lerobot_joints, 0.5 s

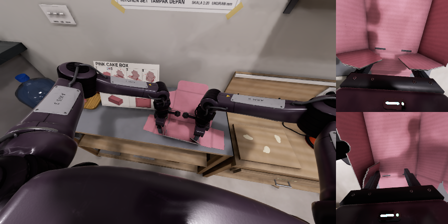R joints 86 25 -110 95 -69 -6 73, 444 -86 37, 0 0 -100, 100 -5 0, 69. L joints 85 28 -113 90 -64 -5 59, 468 127 15, 0 0 -100, -100 5 0, 99. Torso joints 755. Base. Head 13 54. Camera 125 16 656, 57 13 -81, 22 -98 0
{"right_j1.pos": 85.7, "right_j2.pos": 24.8, "right_j3.pos": -110.2, "right_j4.pos": 95.2, "right_j5.pos": -68.6, "right_j6.pos": -6.0, "right_j7.pos": 73.0, "right_grip.pos": 63, "left_j1.pos": 85.1, "left_j2.pos": 28.3, "left_j3.pos": -113.5, "left_j4.pos": 90.5, "left_j5.pos": -64.2, "left_j6.pos": -4.7, "left_j7.pos": 59.5, "left_grip.pos": 90, "t1.pos": 755.4, "forward.pos": 0.0, "left.pos": 0.0, "turn_left.pos": 0.0, "pan.pos": 12.6, "tilt.pos": 54.3}

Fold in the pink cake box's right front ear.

{"right_j1.pos": 86.7, "right_j2.pos": 32.3, "right_j3.pos": -109.1, "right_j4.pos": 97.7, "right_j5.pos": -68.0, "right_j6.pos": -4.8, "right_j7.pos": 71.7, "right_grip.pos": 99, "left_j1.pos": 84.4, "left_j2.pos": 27.9, "left_j3.pos": -113.9, "left_j4.pos": 89.7, "left_j5.pos": -63.6, "left_j6.pos": -4.8, "left_j7.pos": 59.0, "left_grip.pos": 91, "t1.pos": 754.7, "forward.pos": 0.0, "left.pos": 0.0, "turn_left.pos": 0.0, "pan.pos": 12.6, "tilt.pos": 54.3}
